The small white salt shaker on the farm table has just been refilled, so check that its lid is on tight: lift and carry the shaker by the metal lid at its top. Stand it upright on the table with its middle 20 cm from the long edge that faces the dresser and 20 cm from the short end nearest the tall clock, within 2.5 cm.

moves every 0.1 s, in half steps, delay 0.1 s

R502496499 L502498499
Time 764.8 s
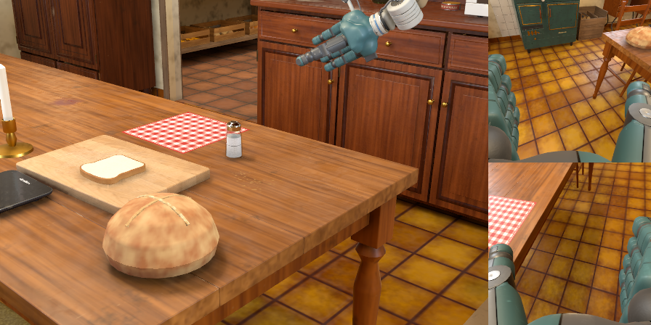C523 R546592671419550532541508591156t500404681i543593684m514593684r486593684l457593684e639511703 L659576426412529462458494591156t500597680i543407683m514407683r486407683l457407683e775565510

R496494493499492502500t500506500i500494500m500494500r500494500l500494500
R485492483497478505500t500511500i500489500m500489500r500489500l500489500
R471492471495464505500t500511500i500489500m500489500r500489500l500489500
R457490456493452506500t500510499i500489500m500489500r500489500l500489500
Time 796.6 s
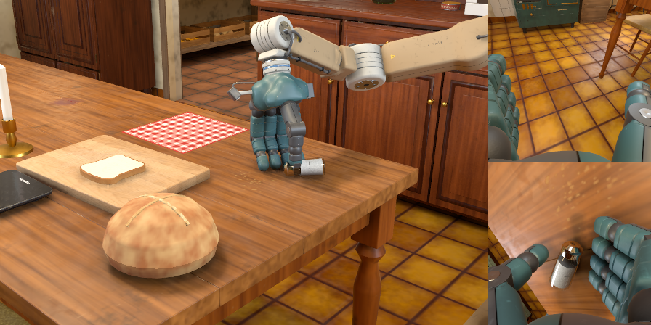C523 R520623555512591461473541587061t500456680i543543684m514543684r486543684l457543684e572590630 L659659426412529462458494591156t500597680i543407683m514407683r486407683l457407683e778647507

R503472503m500500501r500506501
R504458501m500496500r500499500l500505500
R504454499m500495499r500495499l500497499
R504462501m500494499l500495499
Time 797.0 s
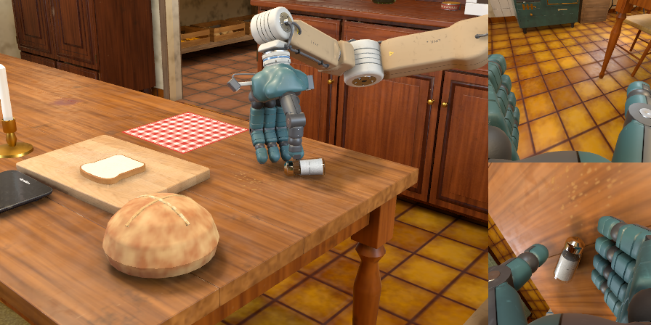C523 R520617556512591460472542587065t500456680i543547684m514547684r486547684l457547684e572588631 L659658426412529462458494591156t500597680i543407683m514407683r486407683l457407683e779647507

R502474501
R502486501r500498500l500498500
Rr500499500l500499500
Rm500499500
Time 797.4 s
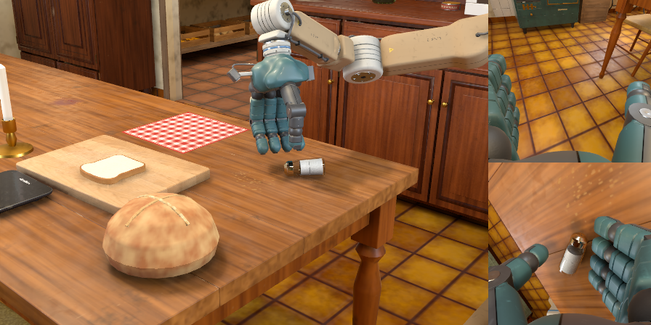C523 R520613556512591460472542587060t500456680i543542684m514542683r486542684l457542684e571585630 L659659426412529462458494591156t500597680i543407683m514407683r486407683l457407683e779647507

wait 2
L502494501
R502498501e501502489 L502490501e491496498
Re501500489 L502486499e491490498
Re503498489 L502480499e489486499
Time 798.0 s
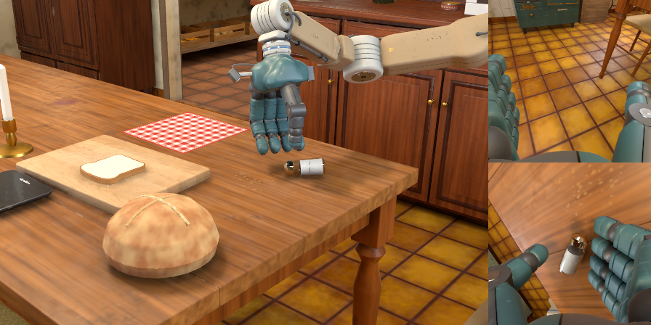C523 R520613556512591460472542586060t500456680i543542684m514542684r486542684l457542684e571585630 L659657426412529462458494591156t500597680i543407683m514407683r486407683l457407683e779646507

Re505498488 L502478499e489482499
Re505494488 L502474499e490478501
R504498499e507492488 L502470501e490476501
R504498499e507492488 L502466501e490472501
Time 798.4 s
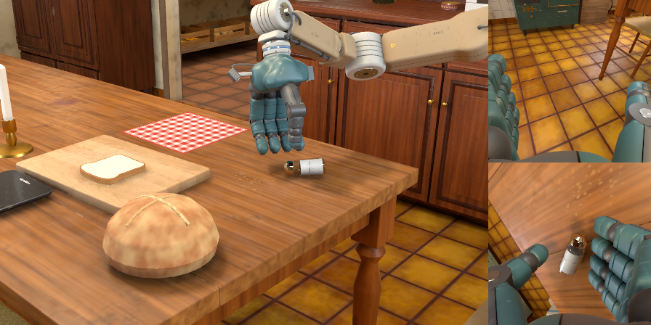C523 R520613556512591460472542587060t500456680i543542684m514542684r486542684l457542684e572583630 L659652426412529462458494591156t500597680i543407683m514407683r486407683l457407683e778642507

Re509488487 L502462499e490468501
Re509486487 L502460499e490464501
Re509484487 L502458501e490462501
Re511484487 L502458501e490462501
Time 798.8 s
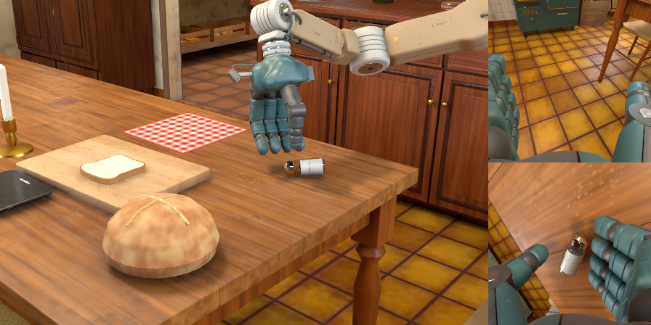C523 R520613556512591460472542586060t500456680i543542684m514542684r486542684l457542684e574580630 L659645426412529462458494591156t500597680i543407683m514407683r486407683l457407683e778635508

Re511484487 L502454499e490460501
Re511482487 L502454499e489460499
Re511482487 L502454499e491460498
Re510482485 L504454501e491460498
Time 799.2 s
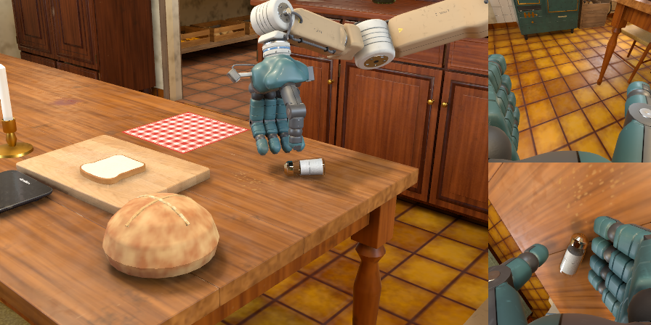C523 R520613556512591460472542586060t500456680i543542684m514542684r486542684l457542684e577576629 L659635426412529462458494591156t500597680i543407683m514407683r486407683l457407683e777626508

Re510480485 L502452501e491460498
Re510478485 L502454499e491460498
Re510478485 L502456499e489460499
Re510476485 L502456499e490460501
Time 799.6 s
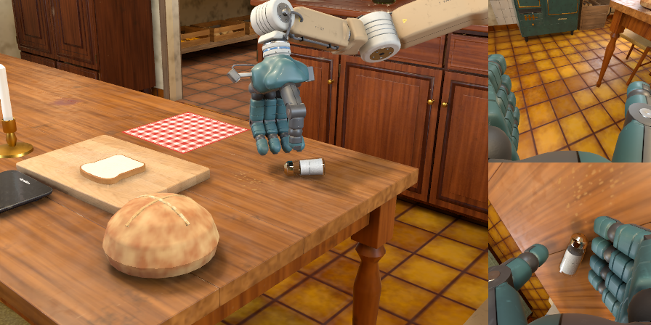C523 R520614556512591460472542586060t500456680i543542684m514542684r486542684l457542684e579571628 L659626426412529462458494591156t500597680i543407683m514407683r486407683l457407683e777617509

R502494499e510476483 L502458501e490460501
Re509474481 L502462501e490462501
Re508476483 L502466501e488464501
Re506478484 L502468499e490468501
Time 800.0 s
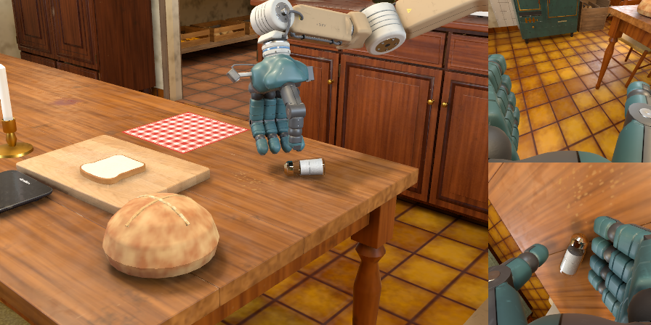C523 R520613556512591460472542586060t500456680i543542684m514542684r486542684l457542684e581566627 L659617426412529462458494591156t500597680i543407683m514407683r486407683l457407683e776608510

Re505482486 L504472499e491474498
R504494501e505486486 L504476499e493478498
Re503488489 L502480499e493484496
R502492501 L502484501e493488496
